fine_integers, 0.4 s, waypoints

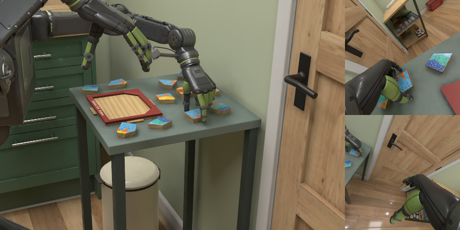R 335 -361 300, 0 0 -100, 100 0 0, 96, tips 15 -12 123, 21 106 124, 4 106 125, -13 107 122, -28 104 102. L 563 6 18, 1 -2 -100, -41 91 -2, 51, tips 15 -2 125, 15 -92 125, 6 -43 74, -10 -40 66, -21 -39 60. Base. Camera 334 -1351 635, 11 90 -41, 99 -11 2
33545,-36086,29975,-22202,-22196,3,9600,1495,-1203,12307,2111,10564,12424,395,10632,12533,-1254,10667,12163,-2814,10435,10223,56276,636,1786,-6617,30691,-296,5114,1522,-165,12483,1536,-9220,12518,641,-4337,7442,-965,-4024,6627,-2084,-3921,5962,0,0,0

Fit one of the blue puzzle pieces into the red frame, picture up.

33493,-36093,29977,-22200,-22191,-12,9600,1492,-1200,12307,2112,10562,12425,393,10631,12533,-1256,10666,12164,-2816,10434,10224,56286,638,1071,-6617,30682,-298,5096,1450,-162,12383,1531,-9225,12514,642,-4338,7453,-970,-4030,6664,-2059,-3922,5963,-5,9,-1
